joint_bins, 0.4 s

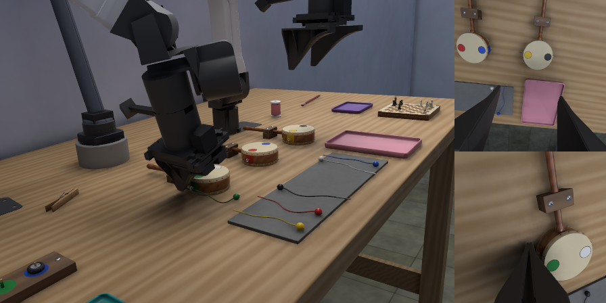R joints 42 18 110 43 76 40, 262 -25 17, -5 28 -96, -6 96 28, 1. L joints -3 -2 96 87 89 -3, 274 308 169, -1 -2 -100, 1 100 -2, 75. Camera 742 -414 256, -66 69 -30, 73 68 -6

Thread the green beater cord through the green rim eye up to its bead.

143 121 134 153 148 159 0 128 128 128 128 128 128 255
